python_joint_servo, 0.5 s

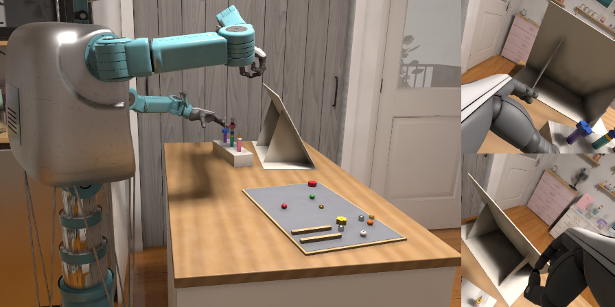R joints 100 26 -78 89 61 -88 78, 583 -99 322, 4 17 -99, 97 -25 0, 2, tips 18 33 107, 18 57 109, 6 44 66. L joints 52 14 3 34 77 -68 -6, 635 193 95, -8 -92 -37, -99 4 12, 96, tips 15 12 123, 21 -106 124, 4 -106 125. Torso joints 383. Base. Camera -360 -1256 463, 57 77 -27, 81 -59 2
right.servo_j([1.748, 0.454, -1.359, 1.550, 1.065, -1.531, 1.365])
right.gripper.move(0.002)
right.move_thumb(0.018, 0.033, 0.107)
right.move_index(0.018, 0.057, 0.109)
right.move_middle(0.006, 0.044, 0.066)
left.servo_j([0.905, 0.250, 0.048, 0.601, 1.342, -1.181, -0.110])
left.gripper.move(0.096)
left.move_thumb(0.015, 0.012, 0.123)
left.move_index(0.021, -0.106, 0.124)
left.move_middle(0.004, -0.106, 0.125)
torso.move(0.383)
base.move(0.000, 0.000, 0.000)

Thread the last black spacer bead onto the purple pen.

right.servo_j([1.748, 0.095, -1.376, 1.172, 1.046, -1.396, 1.232])
right.gripper.move(0.000)
right.move_thumb(0.018, 0.036, 0.105)
right.move_index(0.019, 0.053, 0.106)
left.servo_j([0.904, 0.250, 0.047, 0.604, 1.342, -1.181, -0.107])
